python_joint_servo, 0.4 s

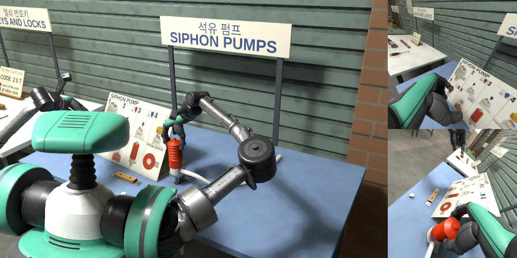R joints 133 44 -97 95 121 -65 -20, 550 -67 164, -1 0 -100, 35 94 -1, 43, tips 14 16 124, 24 74 125, 6 75 125, -9 40 61, -21 40 55. L joints 81 71 -21 130 -114 94 -76, 521 255 262, 50 -50 -71, -70 -71 0, 34, tips 15 -13 125, 15 -81 126, 6 -43 74, -10 -40 66, -21 -39 59. Torso joints 119. Base. Camera -512 -525 786, 85 30 -44, 32 -95 -4
right.servo_j([2.320, 0.767, -1.685, 1.650, 2.119, -1.136, -0.350])
right.gripper.move(0.043)
right.move_thumb(0.014, 0.016, 0.124)
right.move_index(0.024, 0.074, 0.125)
right.move_middle(0.006, 0.075, 0.125)
right.move_ring(-0.009, 0.040, 0.061)
right.move_little(-0.021, 0.040, 0.055)
left.servo_j([1.413, 1.239, -0.366, 2.267, -1.983, 1.642, -1.321])
left.gripper.move(0.034)
left.move_thumb(0.015, -0.013, 0.125)
left.move_index(0.015, -0.081, 0.126)
left.move_middle(0.006, -0.043, 0.074)
left.move_ring(-0.010, -0.040, 0.066)
left.move_little(-0.021, -0.039, 0.059)
torso.move(0.119)
base.move(0.000, 0.000, 0.000)

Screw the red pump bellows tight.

right.servo_j([2.631, 0.706, -1.949, 1.902, 1.660, -1.097, 0.893])
right.gripper.move(0.028)
right.move_thumb(0.018, 0.034, 0.121)
right.move_index(0.023, 0.066, 0.123)
right.move_middle(0.006, 0.067, 0.123)
right.move_ring(-0.010, 0.041, 0.058)
right.move_little(-0.021, 0.040, 0.052)
left.servo_j([1.413, 1.242, -0.363, 2.269, -1.981, 1.642, -1.321])
left.move_ring(-0.010, -0.040, 0.065)
left.move_little(-0.021, -0.039, 0.060)
